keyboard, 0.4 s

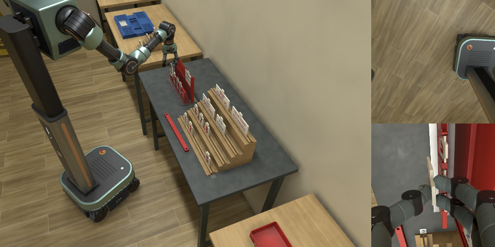R -90 967 1461, 6 100 2, 93 -6 36, 0, tips 0 -9 145, 12 8 146, -12 8 147. L -755 804 1834, 0 100 0, 76 0 -65, 126, tips 0 75 145, 12 -74 147, -12 -74 147. Base. Camera 1983, 0 71 70, 100 0 0

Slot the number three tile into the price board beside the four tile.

R> a2 f5 w68 i1 l3
